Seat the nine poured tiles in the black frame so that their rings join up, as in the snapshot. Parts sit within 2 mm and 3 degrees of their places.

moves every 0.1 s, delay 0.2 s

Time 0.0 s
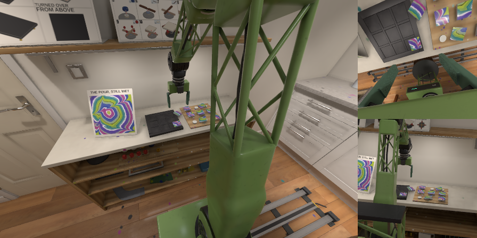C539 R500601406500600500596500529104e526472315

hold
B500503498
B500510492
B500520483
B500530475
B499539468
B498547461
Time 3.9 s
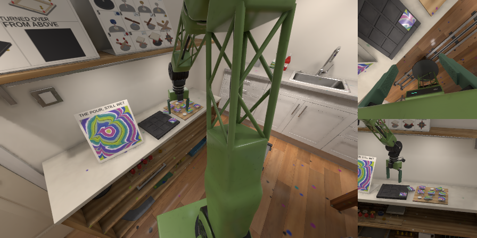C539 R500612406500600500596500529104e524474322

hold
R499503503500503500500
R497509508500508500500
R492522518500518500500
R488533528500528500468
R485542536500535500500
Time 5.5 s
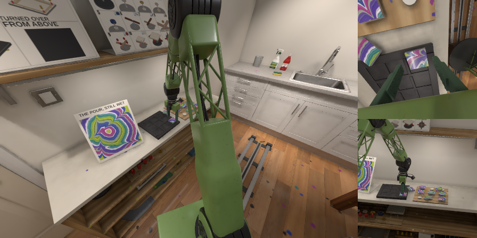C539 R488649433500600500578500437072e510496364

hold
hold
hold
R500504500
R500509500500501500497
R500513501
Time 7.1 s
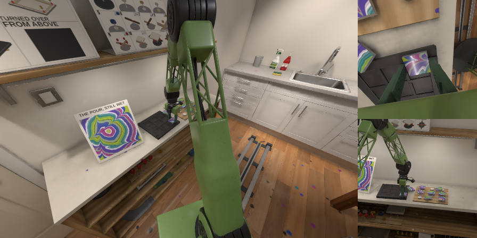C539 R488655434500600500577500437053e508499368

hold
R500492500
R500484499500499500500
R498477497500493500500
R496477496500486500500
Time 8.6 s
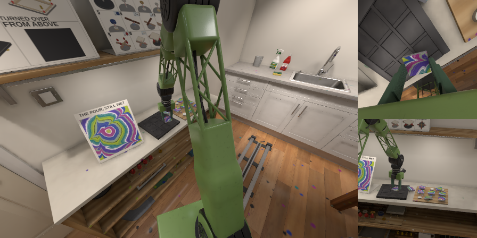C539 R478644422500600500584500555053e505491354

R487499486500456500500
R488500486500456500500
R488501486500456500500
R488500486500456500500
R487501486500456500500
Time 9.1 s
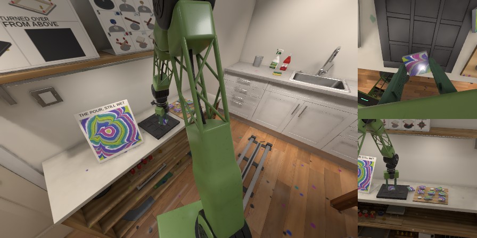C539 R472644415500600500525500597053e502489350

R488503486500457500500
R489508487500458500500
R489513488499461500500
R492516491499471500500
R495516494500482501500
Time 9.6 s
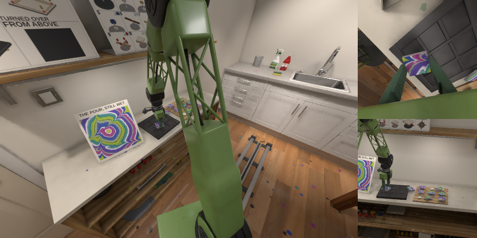C539 R465645408500600500447500585053e497489347

R498511497500492501500
R499507499500498500500
hold
hold
hold
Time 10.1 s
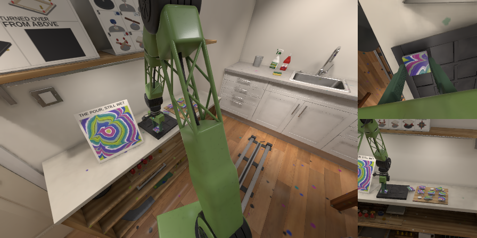C539 R463652405500600500424500565053e494492350

hold
hold
R500501501501499499500
R501503501502499498500
R501505501503499498500
R501506501503500499500
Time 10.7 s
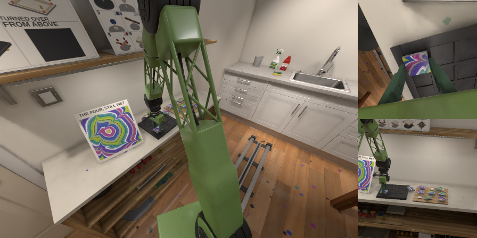C539 R463653405501600501423500564053e493492351

R500506501502500499500
R501505500
R501504500
R501503500
R500502500
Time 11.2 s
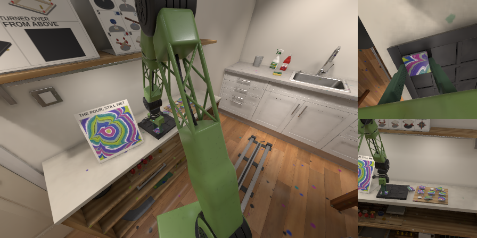C539 R463656405503600504423500564053e491493352

hold
hold
hold
R500500500500500500510
R500500500500500500505
hold
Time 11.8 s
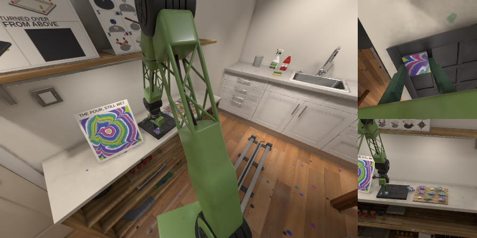C539 R463656405503600504423500564053e491494352

hold
hold
hold
R500491500
R500481502500501500500
R502473509499504501500
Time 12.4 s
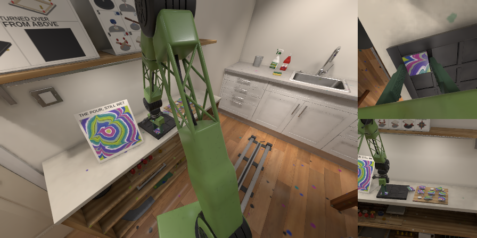C539 R463656405503600504423500564058e491493352

R503474520497509503514
R506479536494516504500
R508485550492522505500
R509494559491526506500
R510498560490527505500
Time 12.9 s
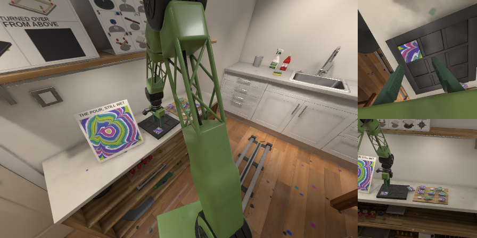C539 R465644414500600500432500574072e498491351

R510501561489527504500
R510504561489527503500
R510508559489526503500
R509513554489523502500
R507515540492517501500
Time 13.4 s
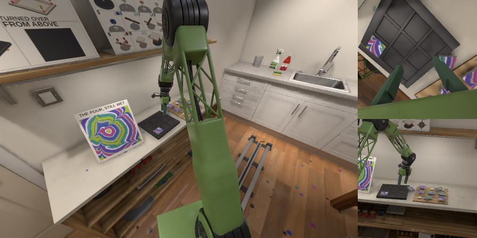C539 R470643446487598483475513596072e505504374

R504515524495511500500
R501511510
R500508504
hold
hold
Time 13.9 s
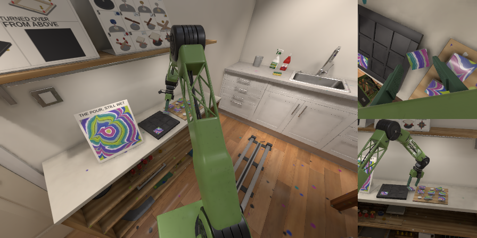C539 R473650464480595475501526597072e508518391

hold
hold
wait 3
R500502499500501500494
R500504499500501501500
R500505499
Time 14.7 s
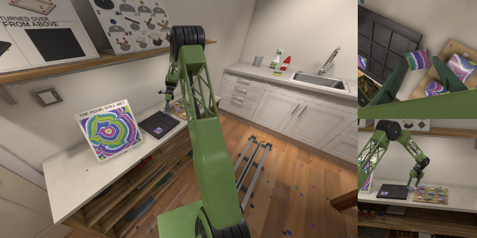C539 R473650464480595475501525597072e508519392

R500506499
R499506498
R499505498
R499505499
R499505499500500501500
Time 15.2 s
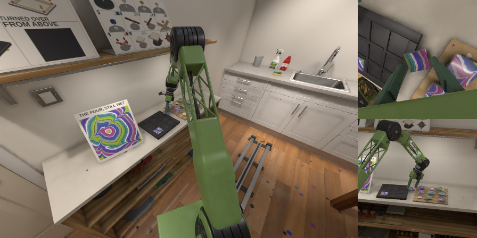C539 R473653463479595475502525597066e508519393

R499506499
R499505498
R499505499
R499503499
R500502499
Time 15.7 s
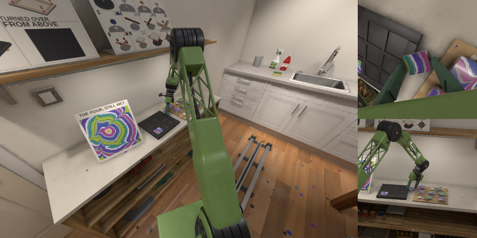C539 R472656463478594475501525597066e507520393

hold
hold
R500500500500500500474
hold
hold
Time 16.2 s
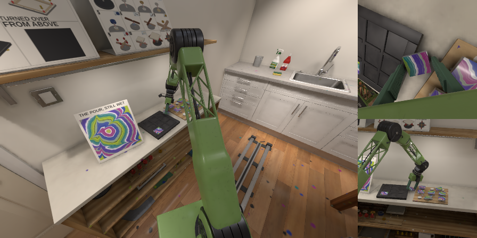C539 R472657462478595475501525597066e507521394

hold
hold
hold
hold
hold
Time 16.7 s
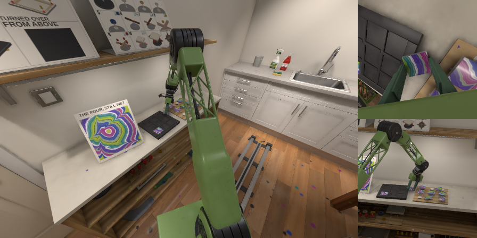C539 R472657462478595475501525597053e507521394

R500491500
R500482500500501499500
R500475496500503498500
R500476493501506497500
R499479487502511494500
R499486481503515491500
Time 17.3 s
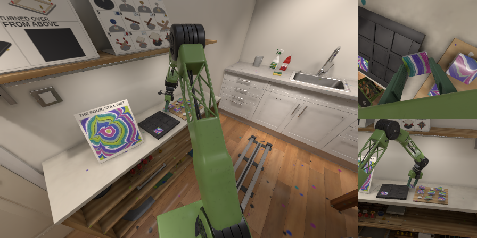C539 R472648461480595477507525597053e508515388

R499494479504517490500
R500498478505519490500
R500501478505519491500
R500503478506519492500
R500508479506518492500
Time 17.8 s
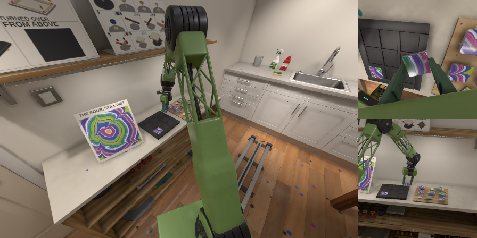C539 R472644451490599488537515592053e505506377

R499512480506517493500
R499514486504512495500
R500513491502508497500
R500511497501504499500
R501507499
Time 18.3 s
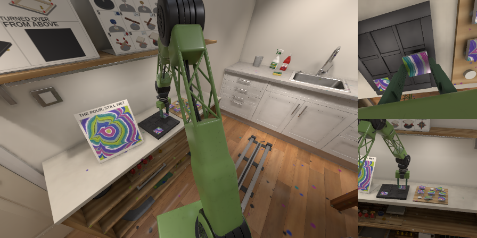C539 R472651441500600499564501577053e500502369

hold
R500501500
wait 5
R500501500
R500503500
R500505500
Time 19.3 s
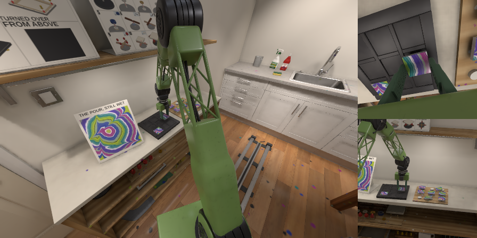C539 R472652441500600500564500577053e500502370

R500506500
R499506500
R499505500
R500504500
R501504500
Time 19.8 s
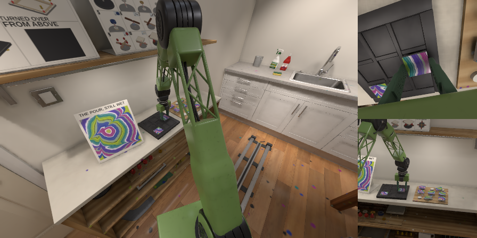C539 R472655441500600500564500577053e499504372

hold
R500501500
hold
R500500500500500499500
hold
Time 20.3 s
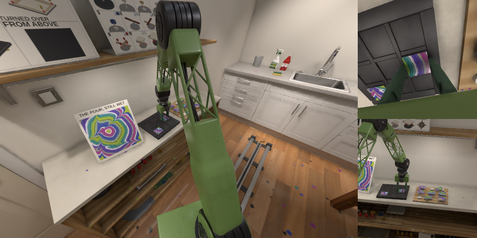C539 R472657441500600500564500577053e499504372

hold
hold
R500500500500500500510
R500500500500500500505
hold
hold
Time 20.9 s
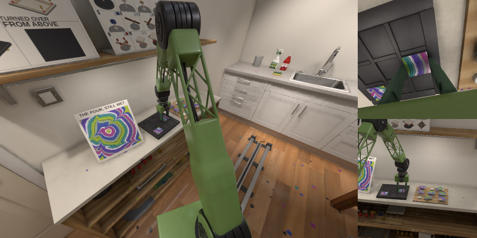C539 R472657441501600500564500577057e498504372

hold
hold
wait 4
R500492500
R501484502
R507477508
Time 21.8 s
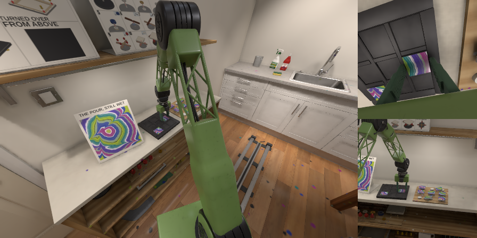C539 R472656441501600500564500577058e499504372

R515477518500500500514
R528482533
R538489546500501501500
R543499551
R541504548500501500500
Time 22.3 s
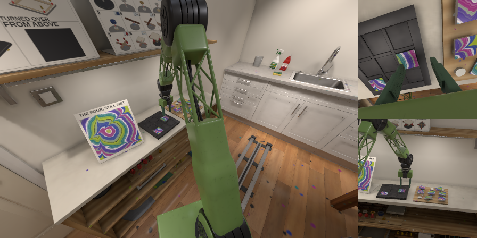C539 R478646449501600500564500577066e504502371

R531508537
R520507523
R508504510
R502503503
R500502500
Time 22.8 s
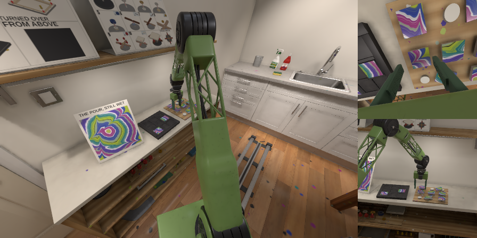C539 R497648471500600499565501576072e515510385

hold
hold
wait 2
R500505500
R500509500501501500497
R500513500
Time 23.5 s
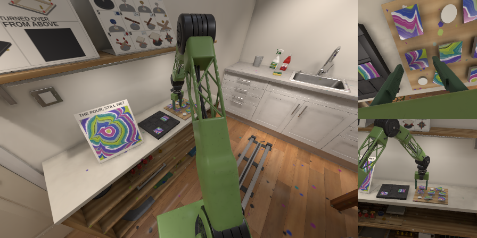C539 R497649471500600500565500576072e515510385

R500512500500500500495
R500511500
R500508500
hold
hold
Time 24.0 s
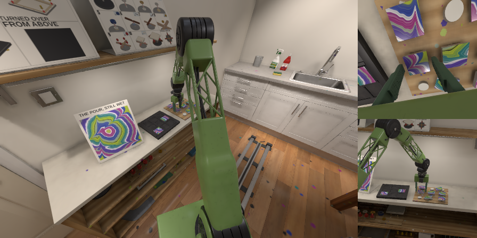C539 R497655471500600500566500575066e514513388

R500500500500500500474
hold
hold
hold
hold
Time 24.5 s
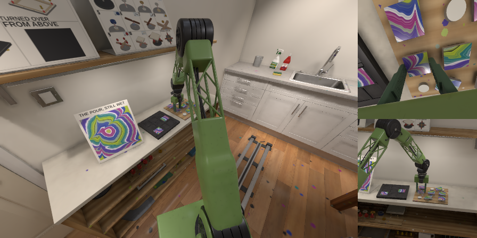C539 R497655471500600500566500575053e514513388

hold
R500492500
R498484499
R492479495
R483480492
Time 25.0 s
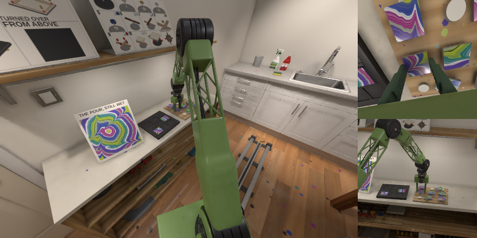C539 R497653471500600500566500575053e514512386

R470483485
R458487479
R452495475500499500500
R451502474
R451508476
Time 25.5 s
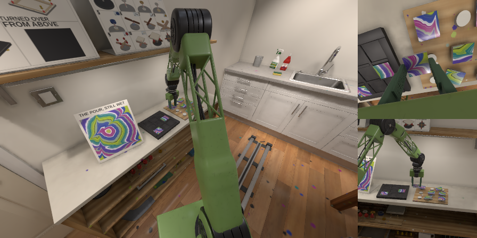C539 R482645464500600501566499576053e505506378

R455511478
R467514483499499500500
R480513489
R491511496
R497507498500500501500
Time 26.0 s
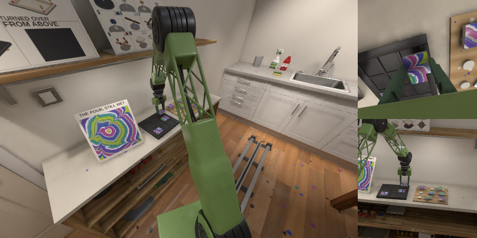C539 R460650452501600500564500577053e493508375

hold
hold
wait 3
R500501501
R500503501
R500505501
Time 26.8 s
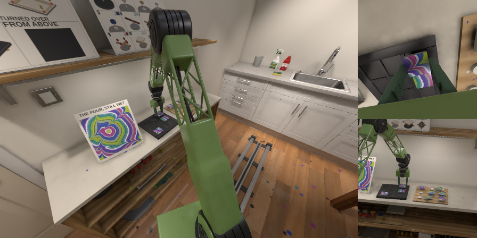C539 R459652451500600500564500577053e492509376

R500506500
R500506500
R500505500
R500504500
R500504500
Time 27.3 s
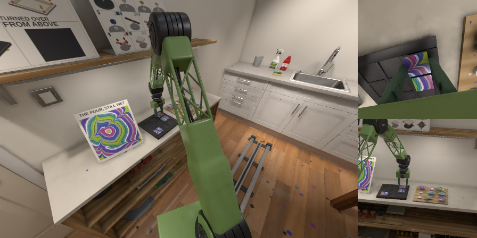C539 R459655452500600500564500577053e492510377

hold
R500501500
hold
hold
R500500500500500499510
R500500500500500499505
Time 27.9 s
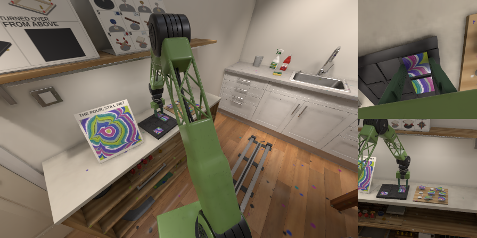C539 R459657452500600500564500577053e492511378

hold
hold
hold
hold
hold
hold
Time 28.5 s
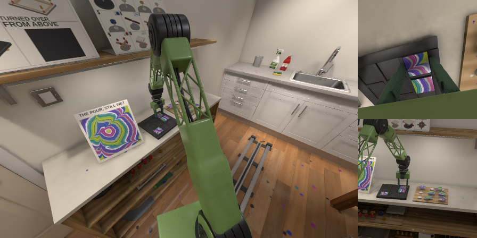C539 R459657452501600500564500577058e491511378

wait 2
R500491500
R501482501500501500500
R506475507501505500500
R512475517502512499514
R523480530503521498500
R531487542505529498500
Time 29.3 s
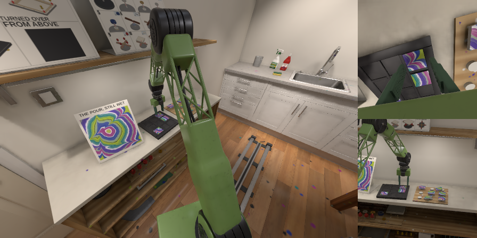C539 R461647455501600501571498571058e494507375

R536494548506534498500
R537497550507536499500
R538500551507537499500
R538500551508536500500
R537502551509536500500
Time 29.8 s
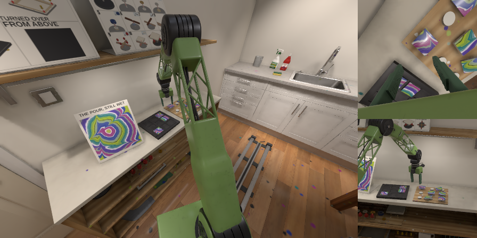C539 R480643480507599509598491516072e503513385

R538502550509536501500
R536506549509534501500
R533509544509531502500
R524511533507523501500
R516511521505514501500
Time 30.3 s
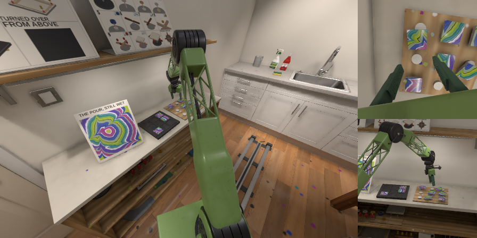C539 R498645503513598516591495458072e510522395

R506508510503507500500
R502505503
hold
hold
hold
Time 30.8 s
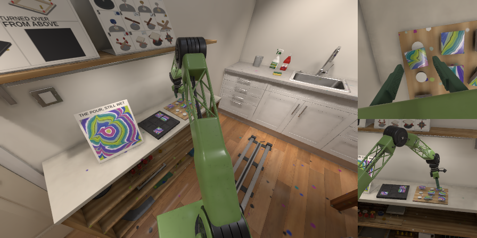C539 R503649511516597519581499442072e513528402

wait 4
R500501500500500500494
R501504501501500501500
R501506502
R501506502
R500505502
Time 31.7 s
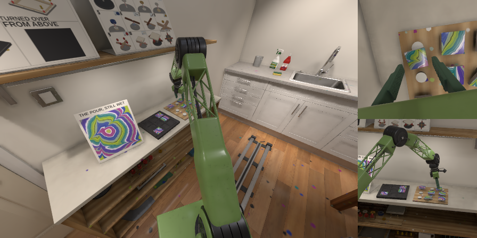C539 R504650511515597520581499442066e513528402

R501505501
R501505501501499500500
R501506502
R501505502
R501506502
